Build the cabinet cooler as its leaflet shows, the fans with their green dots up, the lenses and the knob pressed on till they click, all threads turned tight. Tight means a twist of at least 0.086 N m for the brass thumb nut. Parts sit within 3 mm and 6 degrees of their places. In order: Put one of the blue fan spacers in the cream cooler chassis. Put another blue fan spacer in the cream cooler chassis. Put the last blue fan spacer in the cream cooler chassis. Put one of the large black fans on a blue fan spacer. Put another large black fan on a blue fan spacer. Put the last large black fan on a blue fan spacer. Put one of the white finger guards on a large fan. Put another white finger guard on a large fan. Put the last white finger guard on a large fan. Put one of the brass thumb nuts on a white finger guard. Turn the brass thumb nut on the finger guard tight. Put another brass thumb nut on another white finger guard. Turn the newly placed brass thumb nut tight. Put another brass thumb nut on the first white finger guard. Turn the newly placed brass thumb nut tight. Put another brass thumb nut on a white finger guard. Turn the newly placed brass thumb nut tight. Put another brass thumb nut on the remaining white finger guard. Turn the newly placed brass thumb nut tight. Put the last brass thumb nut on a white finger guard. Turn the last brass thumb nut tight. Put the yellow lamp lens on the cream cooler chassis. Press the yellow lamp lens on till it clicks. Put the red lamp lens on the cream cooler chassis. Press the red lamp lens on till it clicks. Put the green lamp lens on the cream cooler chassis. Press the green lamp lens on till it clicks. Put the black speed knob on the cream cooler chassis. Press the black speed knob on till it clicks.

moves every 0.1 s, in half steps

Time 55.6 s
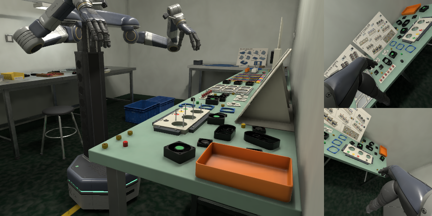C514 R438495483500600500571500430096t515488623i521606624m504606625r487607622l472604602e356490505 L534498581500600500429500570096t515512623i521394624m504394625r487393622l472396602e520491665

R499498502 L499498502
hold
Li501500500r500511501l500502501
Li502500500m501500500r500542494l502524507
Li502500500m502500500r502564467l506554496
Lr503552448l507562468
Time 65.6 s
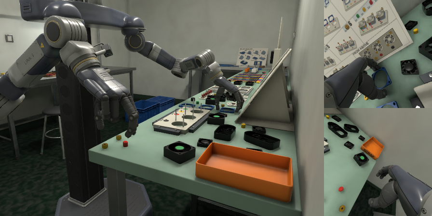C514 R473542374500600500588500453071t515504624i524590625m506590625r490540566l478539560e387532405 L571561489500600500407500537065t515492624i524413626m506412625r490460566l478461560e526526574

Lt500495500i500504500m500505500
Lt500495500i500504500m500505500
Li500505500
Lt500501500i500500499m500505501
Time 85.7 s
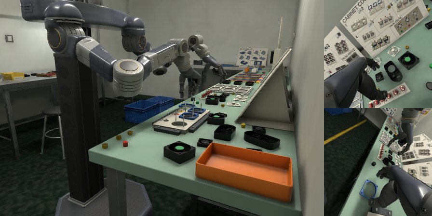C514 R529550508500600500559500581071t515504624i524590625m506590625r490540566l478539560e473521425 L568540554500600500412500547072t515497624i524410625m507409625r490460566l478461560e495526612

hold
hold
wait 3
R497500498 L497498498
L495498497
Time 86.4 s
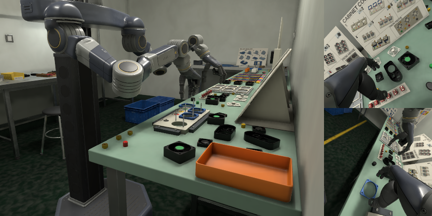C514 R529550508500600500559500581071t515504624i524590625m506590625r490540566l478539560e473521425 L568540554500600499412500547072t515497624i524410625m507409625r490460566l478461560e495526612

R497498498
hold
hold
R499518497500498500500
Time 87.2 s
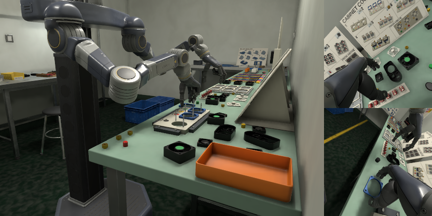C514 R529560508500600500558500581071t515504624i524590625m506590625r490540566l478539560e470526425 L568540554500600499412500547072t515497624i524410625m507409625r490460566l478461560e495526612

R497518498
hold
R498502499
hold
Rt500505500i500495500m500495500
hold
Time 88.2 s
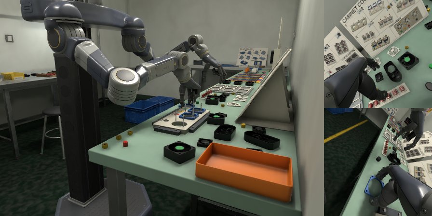C514 R529561508500600500559500581060t515508624i524582625m506585625r490540566l478539560e469527425 L568540554500600499412500547072t515497624i524410625m507409625r490460566l478461560e495526612

Rt500505500i500495500m500495500
Rt500499500i500501500m500495500
Rt500499500m500495500
Rt500501500i500499500m500500501
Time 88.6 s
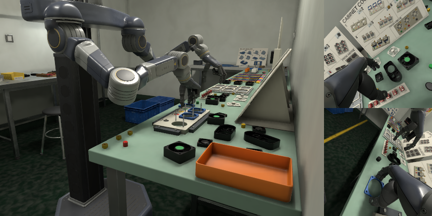C514 R529561508500600500559500581058t515508624i524581625m506581625r490540566l478539560e469527425 L568540554500600499412500547072t515497624i524410625m507409625r490460566l478461560e495526612

Rt500507500i500497500m500499500r500500499l501500499
Rt501512500i500495500m500498500r500500497l501500497
hold
Rm500496500r500500497
Rt500509499i499494499r500500497l501500498
Rm500496499l501501498
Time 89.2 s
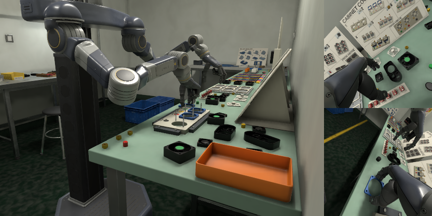C514 R529561508500600500559500581056t515510624i524581625m506581625r490540562l479539556e469527425 L568540554500600500412500547072t515497624i524410625m507409625r490460566l478461560e495526612

Rr500500497l500501498
R497486498i500495500r500500497l500500498
R497460498e512476496
R497438501500504500500r500501497l500501498e518464495
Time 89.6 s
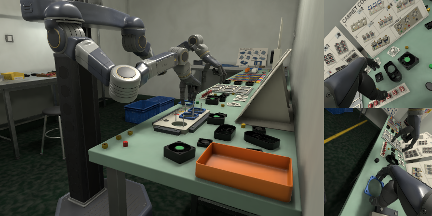C514 R529556507500600500559500581056t515510624i524581625m506581625r490540559l479540553e470525425 L568540554500600500412500547072t515497624i524410625m507409625r490460566l478461560e495526612

R497430501500512500500e518464498
R496434495500518500500e514470497
R495446489500522500500r500501499l500501498e509474494
R492460473500528500500e498482484
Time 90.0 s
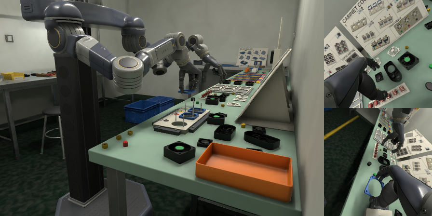C514 R529543506500600500570500571056t515510624i524581625m506581625r490541557l478542551e473518424 L568540554500600499412500547072t515497624i524410625m507409625r490460566l478461560e495526612

R487472448500532500500e483494469
R484486431500534500500r499502499e471502461
R485494427500536500500e465506459
R485498427500536500500
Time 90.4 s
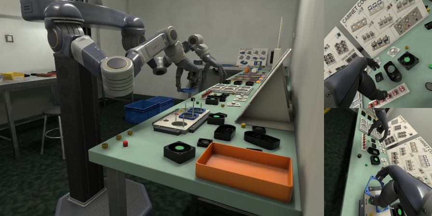C514 R526540491500600500587500550056t515510624i524581625m506581625r490543556l478542551e467518416 L568540554500600500412500547072t515497624i524410625m507409625r490460566l478461560e495526612

R483498426500536500500
R483498426499536502500
R483500426499536502500
R485500427500536500500e461504469
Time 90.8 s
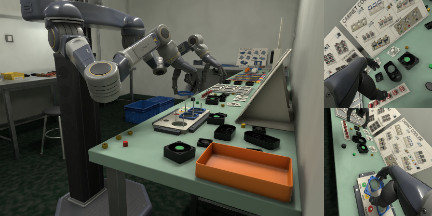C514 R523540474500600501597500524056t515510624i524581625m506581625r490543556l478542550e459521409 L568540554500600499412500547072t515497624i524410625m507409625r490460566l478461560e495526612

R485500427500536500500
R483498426499536502500
R483498426499536502500
R485500427498538499500
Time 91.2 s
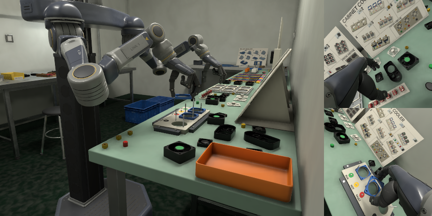C514 R520540458500600501600500495056t515510624i524581625m506581625r490543556l478542550e450522403 L568540554500600499412500547072t515497624i524410625m507409625r490460566l478461560e495526612

R485500427498536499500
R483500426499536502500e466500482
R483502426499536502500e468498483
R484510431500536500500t502509500e469506489
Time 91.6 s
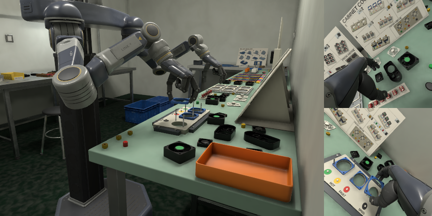C514 R517541441500600500595500468056t515510624i524581625m506581625r490543556l478542550e442523400 L568540554500600499412500547072t515497624i524410625m507409625r490460566l478461560e495526612

R486518439500534500500
R490520454500526500500
R495516479499514502500
R496510495497506501500
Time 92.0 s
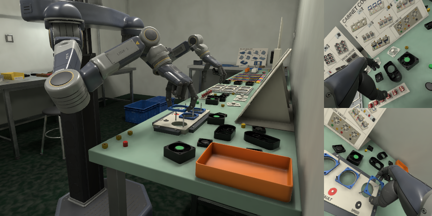C514 R515545434500600500588501453056t516510624i524581626m506581625r490543556l478542550e437526399 L568540554500600500412500547072t515497624i524410625m507409625r490460566l478461560e495527612

R499504502498502499500
Rt500509500
R497500501
hold
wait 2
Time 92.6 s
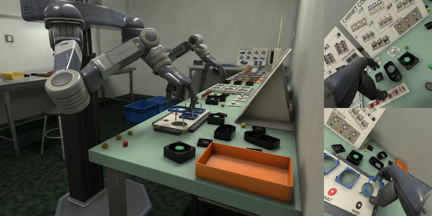C514 R515545434500600500588500452056t516510625i524581626m506581625r490543556l478542550e437527399 L568540554500600500412500547072t515497624i524410625m507409625r490460566l478461560e495527612

R497504501
R499510502
R499510502
R498508499t499509499
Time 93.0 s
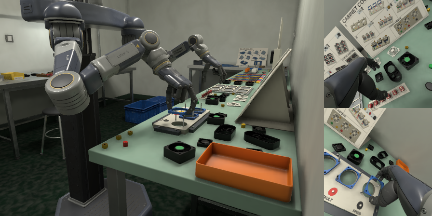C514 R515547434500600500588500452056t516510625i524581626m506581625r490543556l478542550e437528400 L568540554500600500412500547072t515497624i524410625m507409625r490460566l478461560e495527612

hold
hold
hold
R497516501
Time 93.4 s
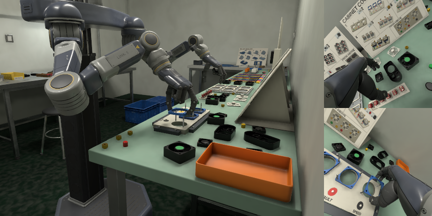C514 R515548434500600500588500452056t515510624i524581626m506581625r490543556l478542550e437528400 L568540554500600500412500547072t515497624i524410625m507409625r490460566l478461560e495527612

R497534501
R496538499
R498534499e485512504
R498526499e489506502
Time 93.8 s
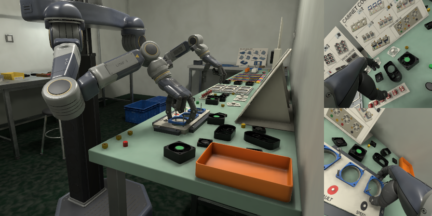C514 R515556434500600500588500452056t515510624i524581626m506581625r490543556l478542550e433532401 L568540554500600500412500547072t515497624i524410625m507409625r490460566l478461560e495526612

R497516501
R496508499
hold
R498502499
hold
Rt500507500i499496500m500497500
Rt500502500i500499500m500499500
Rt500499500i500501500m500501500
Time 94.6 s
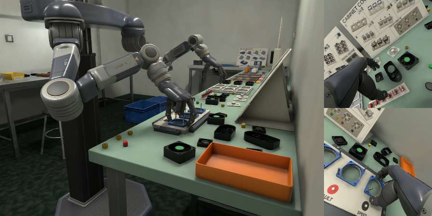C514 R515557434501600500588500452057t515509624i524581626m506582625r490543556l478542550e432533401 L568540554500600499412500547072t515497624i524410625m507409625r490460566l478461560e495526612

Rt500498500i500502500m500502500
Rt500497500i500504500m500504500
Rt500496500i500505500m500505500
Rt500496500i500505500
Rt500496500i500504500m500504500
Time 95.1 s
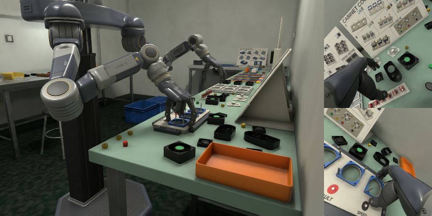C514 R515557434500600500588500452066t515505624i524585625m506586625r490543556l478542550e432533401 L568540554500600500412500547072t515497624i524410625m507409625r490460566l478461560e495526612

R498498499t500497500i500503500
R498476499
R498452499t500501500i500499500
R497442501500504500500t500502500i500501500m500499500r500498504l500498504
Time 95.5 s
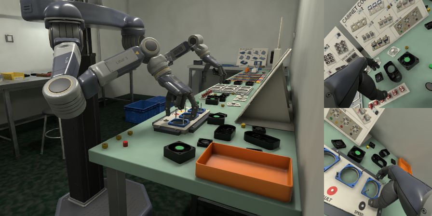C514 R515551434500600500588500452069t515503624i524587625m506588625r490543556l478542551e434530401 L568540554500600500412500547072t515497624i524410625m507409625r490460566l478461560e495526612

R498442499500506500500t499500500i500503500m500502500r500499504l500499503e531466490
R497450486500508500500t500499500r500498507l501498506
R494464467500508500500l501499503
R491478438500512500500r500500504l500500502
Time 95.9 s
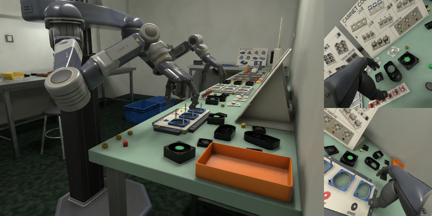C514 R515541429500600500584500446072t515503624i524590625m506590625r490540563l479539556e438525398 L568540554500600499412500547072t515497624i524410625m507409625r490460566l478461560e495527612

R491486414500514500500r500500502l500500502
R490492401500516500500r500500502e457494485
R488498400500516500500e457492485
R490500401500516500500r500500502l501500502e462494489
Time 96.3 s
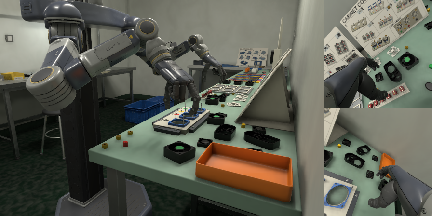C514 R513540407500600500577500436072t515503624i524590625m506590625r490541565l478539558e429524395 L568540554500600500412500547072t515497624i524410625m507409625r490460566l478461560e495526612

R490500401500516500500e468496493
R490506401498518499500e472498495
R490514408498516499500
R492526429498514499500
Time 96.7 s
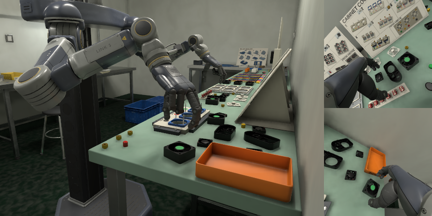C514 R511542386500600500569500427072t515503624i524590625m506590625r490541566l479539559e422523394 L568540554500600500412500547072t515497624i524410625m507409625r490460566l478461560e494526612

R494536455500512500500
R495528479
R498512496498502499500
R499504502
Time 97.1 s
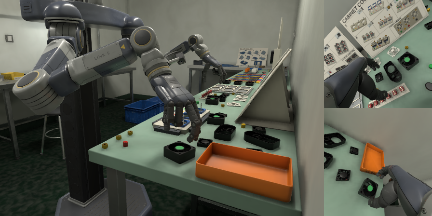C514 R511547382500600500565500424072t515503624i524590625m506590625r490541566l479539559e420526395 L568540554500600500412500547072t515497624i524410625m507409625r490460566l478461560e495526612

R499502502
hold
hold
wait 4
R499518504500498500500
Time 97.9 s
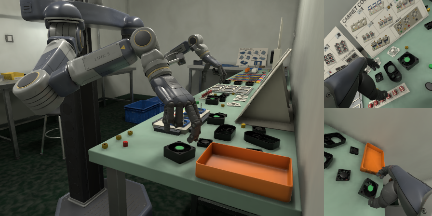C514 R511548382500600500566500425072t515503624i524590625m506590625r490541566l479539559e420526395 L568540554500600500412500547072t515497624i524410625m507409625r490460566l478461560e495526612

R500538507500494500500
R499542504e489518509
R498536499e490514508
R498528499e494512505
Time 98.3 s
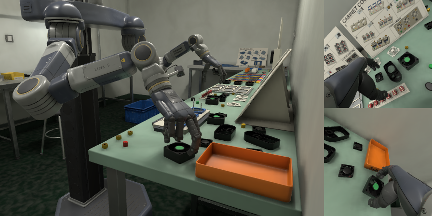C514 R511557383500600500567500426072t515503624i524590625m506590625r490541566l479539559e418530397 L568540554500600500412500547072t515497624i524410625m507409625r490460566l478461560e495526612

R499520502
hold
R497500501
hold
Rt500505500i500495500m500495501
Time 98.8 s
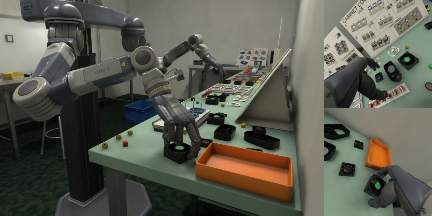C514 R511559383500600500567500426072t515503624i524590625m506590625r490541566l479539559e418531398 L568540554500600500412500547072t515497624i524410625m507409625r490460566l478461560e495527612

hold
Rt500505500m500495500
Rt500505500i500495500m500495500
Rt500505500i500495500m500495500
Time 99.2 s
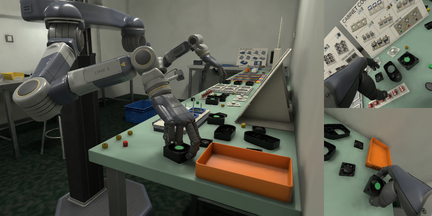C514 R511559383500600500567500426061t515509624i524585625m506585625r490541566l479539559e418531398 L568540554500600500412500547072t515497624i524410625m507409625r490460566l478461560e495527612

Ri500495500m500495500
Rt499500500i499500500m500499500
Rt500508500i499497500m500497499r500500499l500500499
Rt501517498i499493499m500493498r500500497l500500497
Rt502524497i499489499m500490498
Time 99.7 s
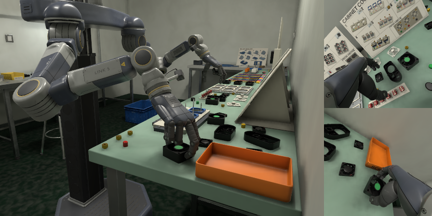C514 R511559383500600500567500426055t515511624i523582625m506582625r490541565l479540558e418531398 L568540554500600500412500547072t515497624i524410625m507409625r490460566l478461560e495527612

Rt501522497m500490498r500500497
Rt501523497i500488499m500488498r500500497l501501498
Rl501501498
Rr500500497l501501498
Rr500500497l500500498
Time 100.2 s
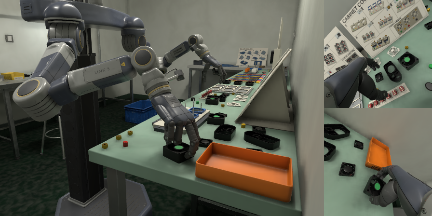C514 R511559383500600500567500426054t515512625i524581625m507581625r490541561l479541555e418531398 L568540554500600500412500547072t515497624i524410625m507409625r490460566l478461560e495527612

R500484500
R498460499500498500500r500501497l500500498
R498438506500494500500
R499428516501490498500
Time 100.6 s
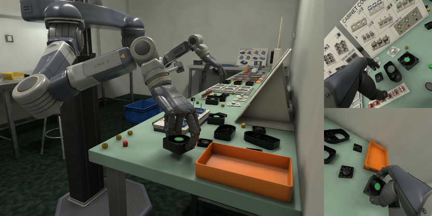C514 R511551383500600500569500428054t515512625i524581625m507581625r490541558l479541552e419528396 L568540554500600500412500547072t515497624i524410625m507409625r490460566l478461560e495527612

R500430532500488500500r500501498l500501499e514464483
R502442557500486500500e521468487
R505460578500486500500e526482494
R505480593500486500500e530494501
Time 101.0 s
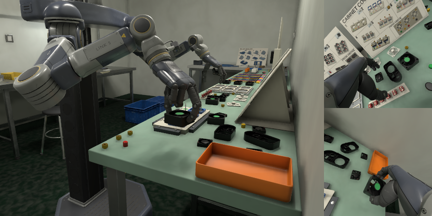C514 R512539395500600500576499435054t515512625i524581625m507581625r490542556l478542551e423522394 L568540554500600500412500547072t515497624i524410625m507409625r490460566l478461560e495527612

R506492598502484501500e534500506
R506498601502484501500e538502509
R506500601500484500500e542502509
R505500600500484500500e545502511
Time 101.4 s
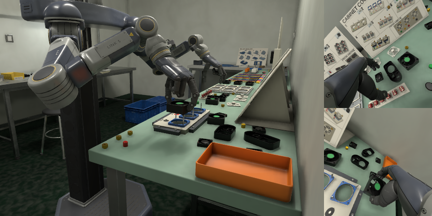C514 R514538417500600500583500445054t515512625i524581625m507581625r490542556l478542551e431522395 L568540554500600500412500547072t515497624i524410625m507409625r490460566l478461560e494526612

R504508590502486501500e543504515
R504516575502488501500t503523497r500501499e534506514
R503520553500490500500
R500516524
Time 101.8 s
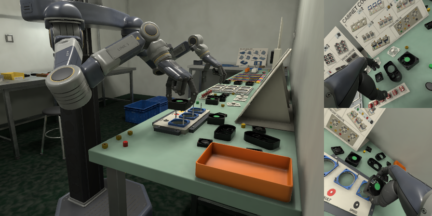C514 R515541434500600500588500453054t516512625i524581625m507581625r490543556l478542551e439524398 L568541554500600500412500547072t515497624i524410625m507409625r490460566l478461560e495526612

R498508506501498498500
R497504501
hold
hold
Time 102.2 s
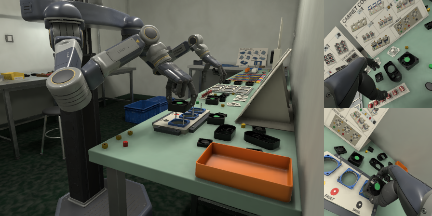C514 R515543435500600500589500454054t516512625i524581625m507581625r490543556l478542551e439525399 L568540554500600500412500547072t515497624i524410625m507409625r490460566l478461560e495526612

hold
Rt500523496m499489498
hold
hold
hold
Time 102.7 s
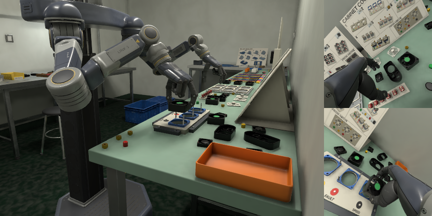C514 R515543435500600500589500453054t515512624i524581625m506581625r490543556l478542551e439525399 L568540554500600500412500547072t515497624i524410625m507409625r490460566l478461560e495526612

R498504496500498500500
R498510496
R498512496499498502500
R498510499
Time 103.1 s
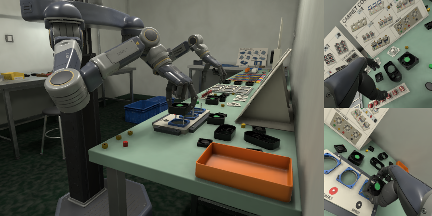C514 R515545434500600500589500455054t516512624i524581625m506581625r490543556l478542551e437526399 L568540554500600500412500547072t515497624i524410625m507409625r490460566l478461560e495526612

hold
hold
hold
R497514501
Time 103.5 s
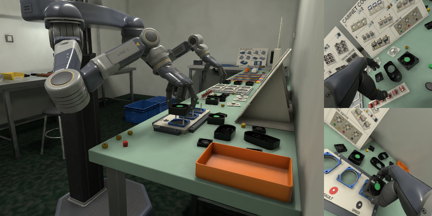C514 R515546434500600500589500455054t516512624i524581625m506581625r490543556l478542551e437526399 L568540554500600500412500547072t515497624i524410625m507409625r490460566l478461560e495526612

R497528501
R497530498
R496526499
R497518501
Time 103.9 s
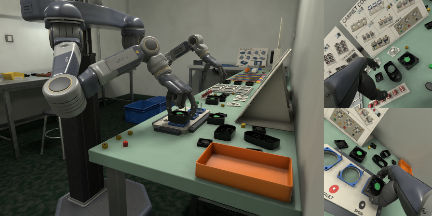C514 R515552434499600500589500455054t516512624i524581625m506581625r490543556l478542551e435530400 L568540554500600500412500547072t515497624i524410625m507409625r490460566l478461560e495526612

R498512499
R498506499
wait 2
Rt500512499i499494500m500494499
Rt501500500i500500501m500499500
Rt500498500i500502500m500501500
Rt500497500i500503500m500503500
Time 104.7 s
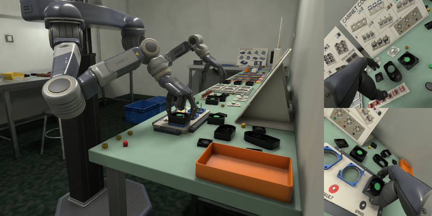C514 R515553434500600500589500455058t516510624i524583626m506582626r490543556l478542551e434531401 L568540554500600500412500547072t515497624i524410625m507409625r490460566l478461560e495526612

Rt500497500i500504499m500504500
Rt500495500i500505500m500506500r500499502l500499502
Rt499497500i500503500m500504500r500497503l500499504
Rm500502500r500498506l500499503
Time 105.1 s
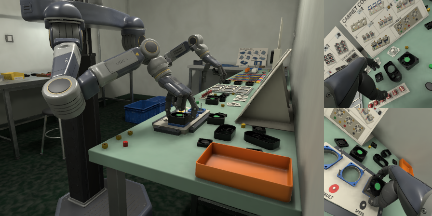C514 R515553434499600500589500455067t516506624i524588626m506588626r490542557l478541553e434531401 L568540554500600500412500547072t515497624i524410625m507409625r490460566l478461560e495526612

R498484499r500499504l501498503 L494498484500506500500
R498460499r500500503l501498503e516476491 L490498454500516500500
R495448497t500509500i500493500m500492500r500500505l501499505e518468488 L487498431500526500500
R490450490t500512500i500489500m500488500e511474488 L484498417501532498500
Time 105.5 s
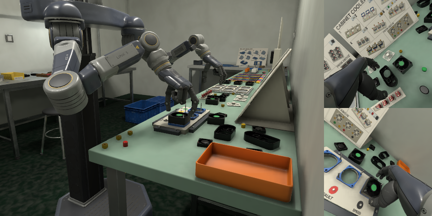C514 R515546434500600500589500455065t515507624i524587626m506587626r490540563l479539557e436527399 L567540545499600500418500557072t515497624i524410625m507409625r490460566l478461560e499526610

R477460473t500512500i500489500m500488500e486484485 L481498410501534498500
R461472444t500510500i500488500m500488500e449494482 L481498407498534499500
R447482425t500509500i500488500m500488500e422504483 L481498407498534499500
R440490418t500509500i500494500m500494500e410510490 L481498407500534500500
